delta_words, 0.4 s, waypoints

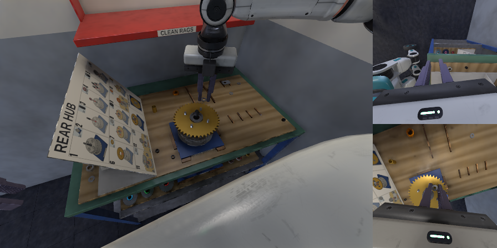R 63 317 372, 2 99 12, 99 0 -12, 18. L -405 357 64, 9 99 5, -49 0 87, 27. Base. Head -24 52. Camera 501, 0 79 62, 100 0 0

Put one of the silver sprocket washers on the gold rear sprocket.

R left 8 down 28 near 6 tipnear 1 close 18 L near 1 B500500500 E500500
